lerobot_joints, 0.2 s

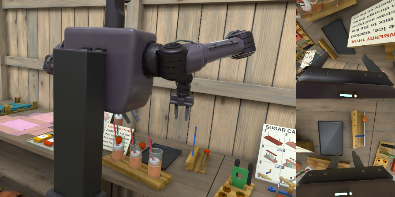R joints 110 37 -115 112 -69 2 -24, 467 -136 263, 14 1 -99, 13 -99 1, 41. L joints 58 65 -77 110 -48 -1 102, 466 151 186, 21 -53 -82, 47 79 -39, 110. Torso joints 871. Base. Camera -614 -506 570, 87 46 -19, 48 -88 7
{"right_j1.pos": 109.9, "right_j2.pos": 36.7, "right_j3.pos": -115.3, "right_j4.pos": 112.1, "right_j5.pos": -68.8, "right_j6.pos": 2.2, "right_j7.pos": -24.0, "right_grip.pos": 37, "left_j1.pos": 57.7, "left_j2.pos": 64.9, "left_j3.pos": -76.8, "left_j4.pos": 110.5, "left_j5.pos": -48.1, "left_j6.pos": -0.8, "left_j7.pos": 101.6, "left_grip.pos": 100, "t1.pos": 870.7, "forward.pos": 0.0, "left.pos": 0.0, "turn_left.pos": 0.0}

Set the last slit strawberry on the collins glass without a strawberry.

{"right_j1.pos": 109.5, "right_j2.pos": 37.5, "right_j3.pos": -116.6, "right_j4.pos": 104.0, "right_j5.pos": -67.8, "right_j6.pos": 3.6, "right_j7.pos": -32.5, "right_grip.pos": 37, "left_j1.pos": 57.8, "left_j2.pos": 64.9, "left_j3.pos": -76.8, "left_j4.pos": 110.5, "left_j5.pos": -48.1, "left_j6.pos": -0.8, "left_j7.pos": 101.6, "left_grip.pos": 100, "t1.pos": 870.6, "forward.pos": 0.0, "left.pos": 0.0, "turn_left.pos": 0.0}
